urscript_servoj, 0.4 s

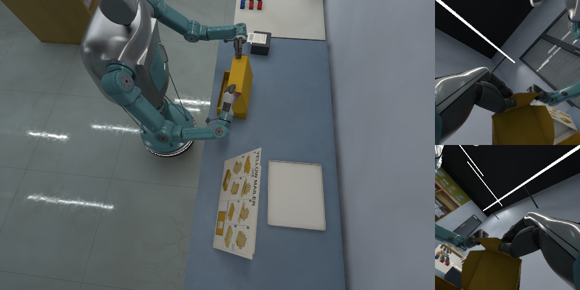R joints 34 17 -6 81 125 -72 -80, 528 -108 1018, 20 93 -30, 5 29 95, 0, tips 17 39 124, 21 51 125, 6 51 125. L joints 42 13 -9 69 125 -79 -82, 540 81 1019, 8 -95 -29, 0 30 -96, 0, tips 17 -38 124, 21 -50 126, 5 -50 124. Torso joints 277. Base. Camera 558 -739 1920, -7 35 -93, 99 12 -3
servoj([0.5979, 0.3033, -0.0967, 1.4198, 2.1775, -1.2510, -1.4011]) # right
rq_move(255) # right
set_thumb([0.017, 0.039, 0.124]) # right
set_index([0.021, 0.051, 0.125]) # right
set_middle([0.006, 0.051, 0.125]) # right
servoj([0.7407, 0.2343, -0.1516, 1.2124, 2.1736, -1.3800, -1.4396]) # left
rq_move(255) # left
set_thumb([0.017, -0.038, 0.124]) # left
set_index([0.021, -0.050, 0.126]) # left
set_middle([0.005, -0.050, 0.124]) # left
set_torso([0.277])
set_base([0.000, 0.000, 0.0000])

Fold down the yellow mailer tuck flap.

servoj([0.7268, 0.2806, -0.1147, 1.1933, 2.1685, -1.5263, -1.7303]) # right
rq_move(254) # right
set_thumb([0.019, 0.073, 0.105]) # right
set_index([0.019, 0.028, 0.112]) # right
set_middle([0.005, 0.039, 0.119]) # right
servoj([0.8878, 0.2054, -0.1752, 0.9414, 2.1472, -1.6558, -1.7918]) # left
set_thumb([0.018, -0.072, 0.106]) # left
set_index([0.018, -0.022, 0.111]) # left
set_middle([0.005, -0.043, 0.121]) # left
set_base([0.000, 0.000, -0.0001])
